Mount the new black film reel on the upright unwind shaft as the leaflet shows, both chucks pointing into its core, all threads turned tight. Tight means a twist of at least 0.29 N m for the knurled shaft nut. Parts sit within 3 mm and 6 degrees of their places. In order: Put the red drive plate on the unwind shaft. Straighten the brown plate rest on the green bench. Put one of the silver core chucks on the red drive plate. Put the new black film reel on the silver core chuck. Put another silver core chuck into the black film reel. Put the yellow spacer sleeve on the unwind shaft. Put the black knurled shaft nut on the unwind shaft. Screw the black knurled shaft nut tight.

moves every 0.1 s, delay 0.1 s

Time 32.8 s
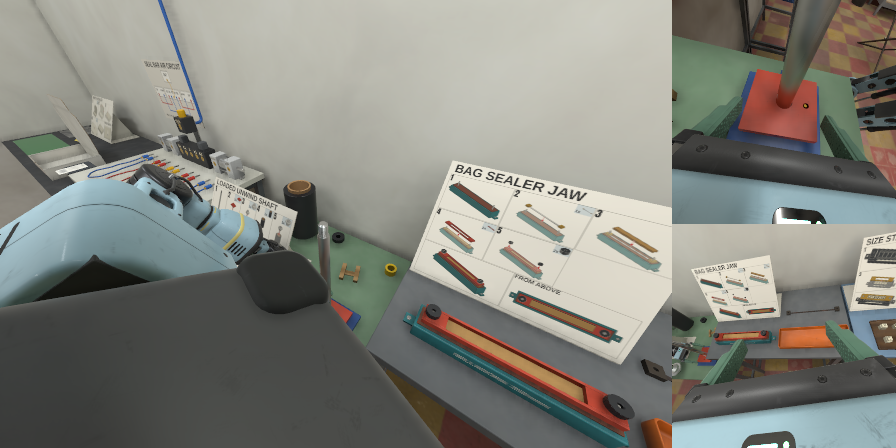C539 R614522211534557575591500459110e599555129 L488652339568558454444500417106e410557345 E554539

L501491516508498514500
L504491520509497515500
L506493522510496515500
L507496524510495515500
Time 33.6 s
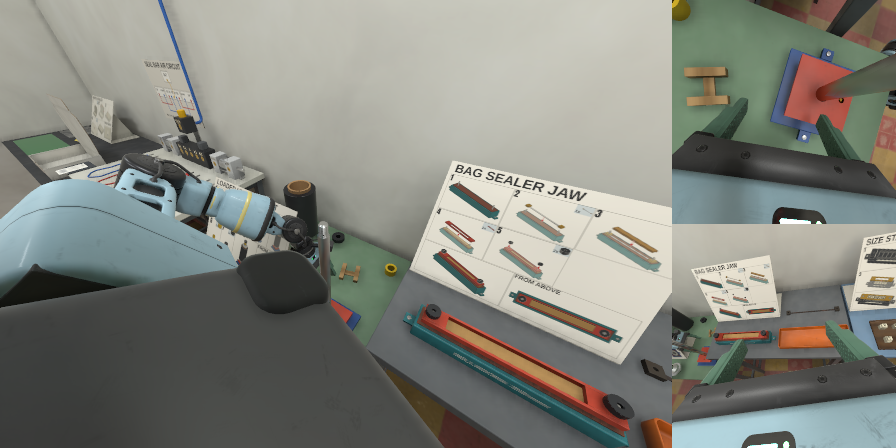C539 R614522211534557575591500459110e599555129 L493647356539590478452500412096e411554346 E554539

L512503529508493516500
L514505530507493515500
L515507531506492515500
L517509533506491514500
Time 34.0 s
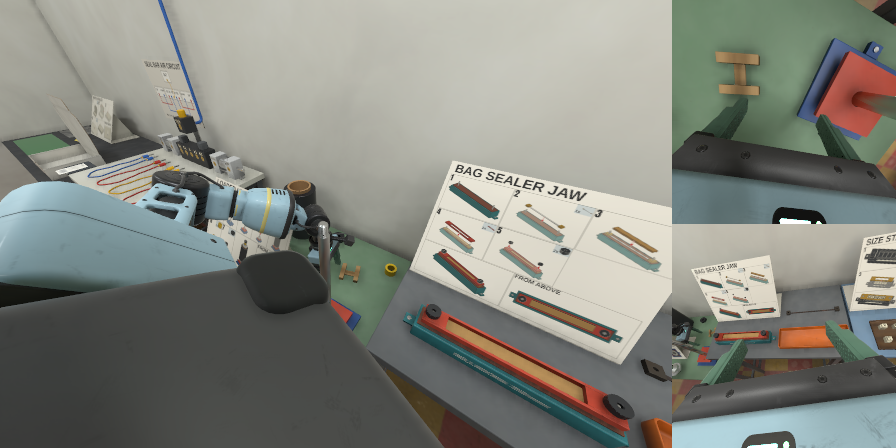C539 R614522211534557575591500459110e599555129 L498648368518598492461500408096e421563349 E554539

L519511533505491513500e544521507
L516511526502493508500
L512508518501495504500
L505506509
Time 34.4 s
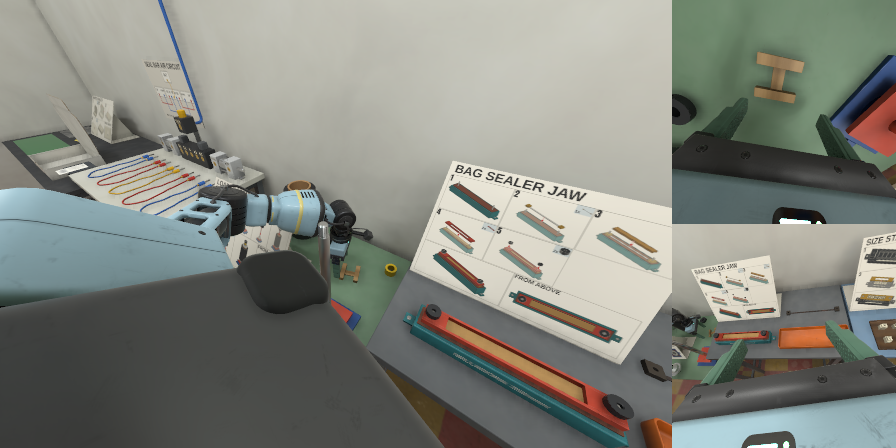C539 R614522211534557575591500459110e599555129 L506652382502600499473500404096e438573352 E554539

hold
hold
hold
L500508500
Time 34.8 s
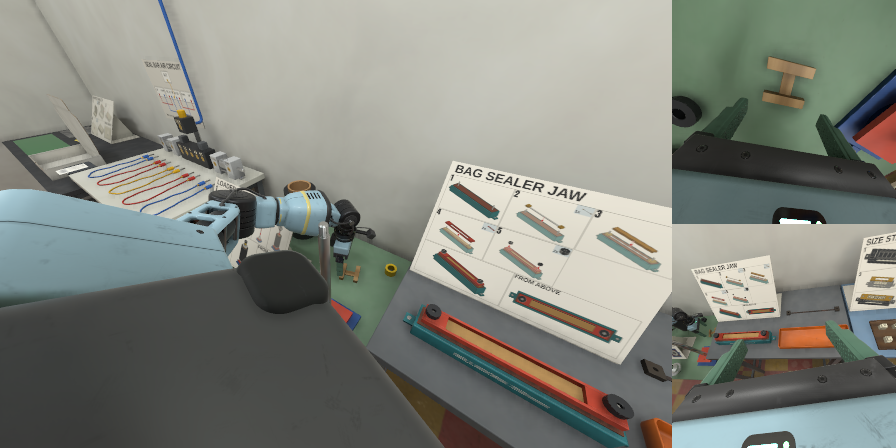C539 R614522211534557575591500459110e599556129 L507654385500600500475500403096e441574352 E554539

L500515500
L500520500
L501521501
L501518501
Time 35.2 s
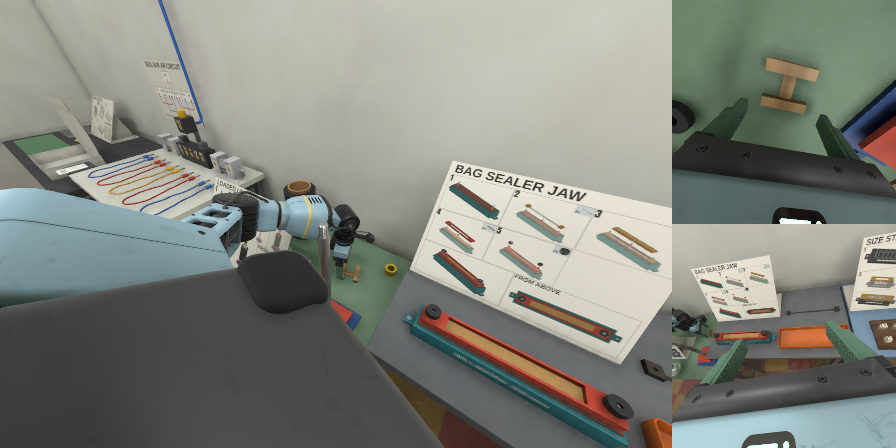C539 R614522211534557575591500459110e599556129 L507659385500600500475500403096e443577352 E554539

L500513500
L500507500
hold
hold
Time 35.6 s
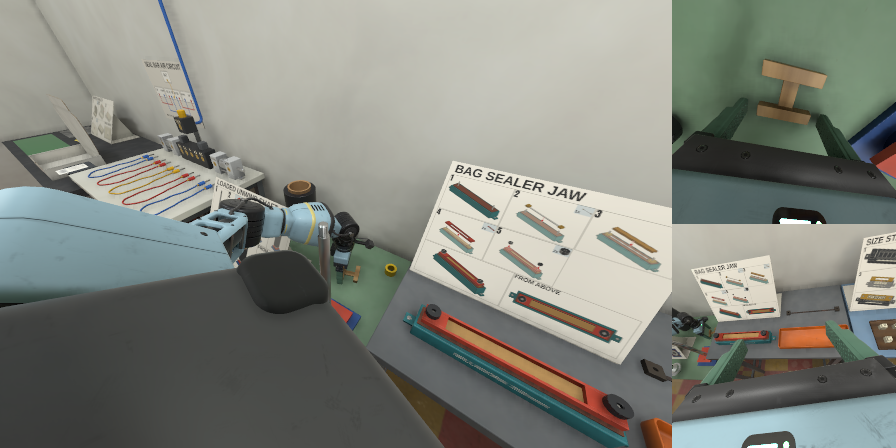C539 R614522211534557575591500459110e599556129 L507665385500600500475500403096e445580351 E554539

L500500500500500500461
hold
hold
hold
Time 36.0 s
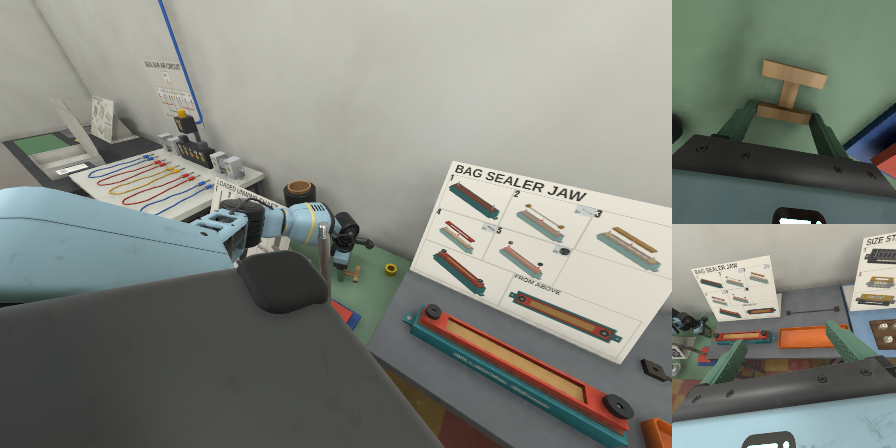C539 R614522211534557575591500459110e599556129 L507665385500600500475500403069e445580351 E554539

hold
hold
L500499500500499500500
L500498499500493500500
L499497499501487500500
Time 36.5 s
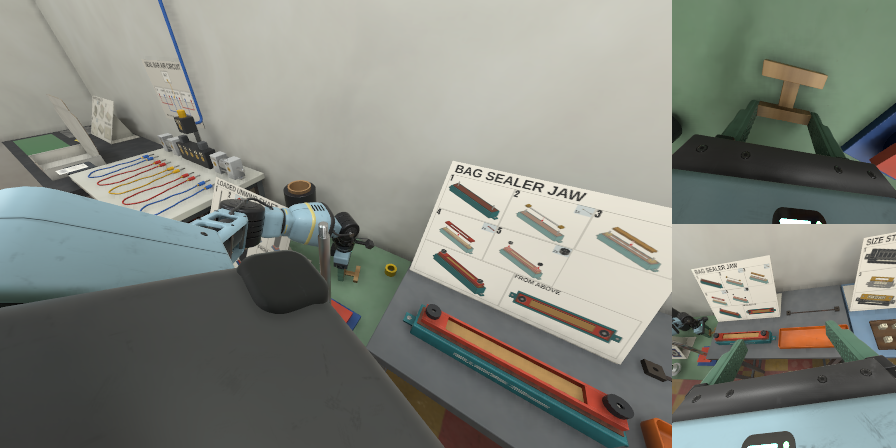C539 R614522211534557575591500459110e599556129 L507665385500600500477500403069e445580351 E554539

L498498498501484500500
L498499497500483500500
L499499497500483500500
L499500498500483500500
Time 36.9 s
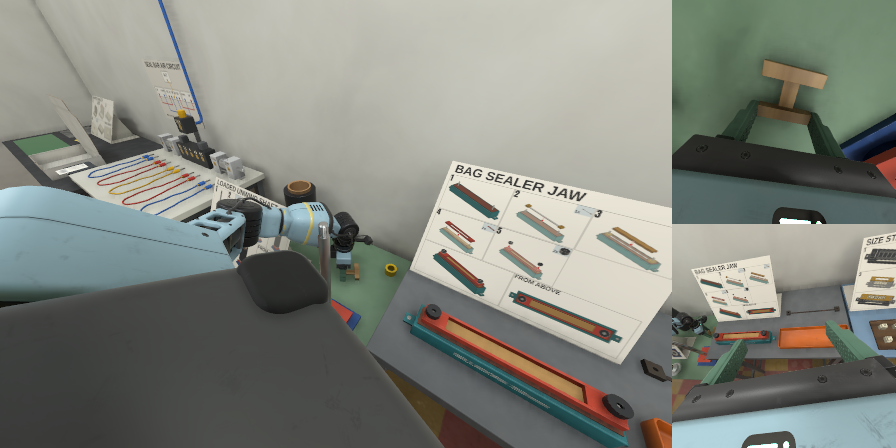C539 R614522211534557575591500459110e599556129 L507664384500600500502500400069e444579351 E554539

L499500498500484500500
L500500497500484500500
L501500497500483499500
L501501498500484499500
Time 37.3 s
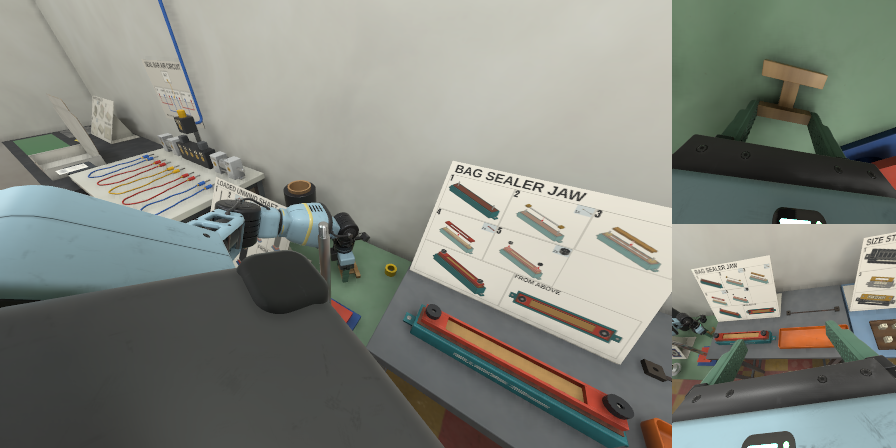C539 R614522211534557575591500459110e599556129 L507664383500600500527500404069e443580350 E554539

L500502498500484500500
L500503498500485500500
L500502499500490500500
hold
